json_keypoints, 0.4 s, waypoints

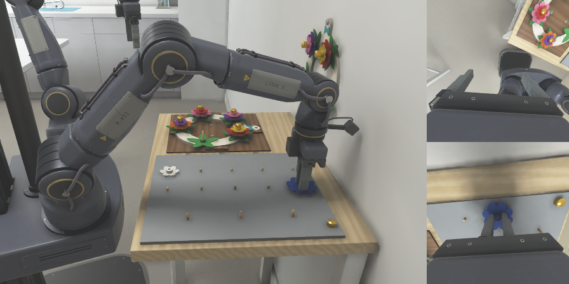R 566 -344 25, 0 0 -100, -31 -95 0, 17. L 299 278 252, 0 0 -100, 0 -100 0, 110. Base. Camera 127 -875 473, 33 82 -47, 93 -37 1
{"right": {"points": [565.7, -344.6, 145.3, 571.5, -326.9, 25.3, 559.9, -361.9, 25.3]}, "left": {"points": [299.2, 277.8, 371.5, 299.0, 212.8, 251.5, 299.0, 342.8, 251.5]}, "base": [0.0, 0.0, 0.000]}

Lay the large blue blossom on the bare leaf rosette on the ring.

{"right": {"points": [564.3, -342.8, 169.2, 569.9, -325.7, 49.2, 558.7, -359.7, 49.2]}, "left": {"points": [299.5, 277.6, 371.6, 299.2, 212.5, 251.7, 299.2, 342.5, 251.6]}}
